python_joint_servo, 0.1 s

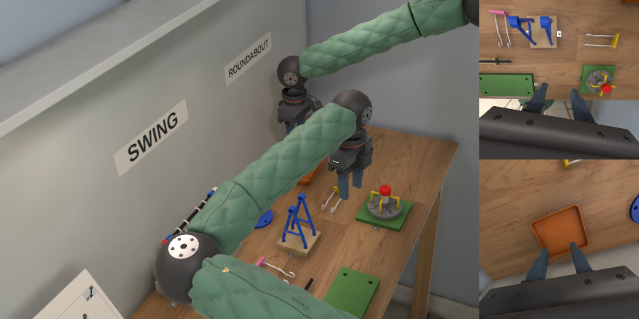R joints -49 135 29 88 121 -64 22, 847 -479 113, 0 0 -100, 1 100 0, 42. L joints 93 3 -83 103 95 -97 -87, 571 -263 173, -1 1 -100, -13 -99 0, 44. Torso joints 543. Base. Camera 115 689 980, 52 -64 -56, -81 -57 -10
right.servo_j([-0.863, 2.363, 0.511, 1.535, 2.119, -1.123, 0.377])
right.gripper.move(0.042)
left.servo_j([1.631, 0.055, -1.446, 1.793, 1.656, -1.684, -1.526])
left.gripper.move(0.044)
torso.move(0.543)
base.move(0.000, 0.000, 0.000)

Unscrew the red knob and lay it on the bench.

right.servo_j([-0.860, 2.363, 0.511, 1.536, 2.120, -1.126, 0.377])
left.servo_j([1.616, -0.036, -1.455, 1.721, 1.622, -1.673, -1.982])
torso.move(0.540)
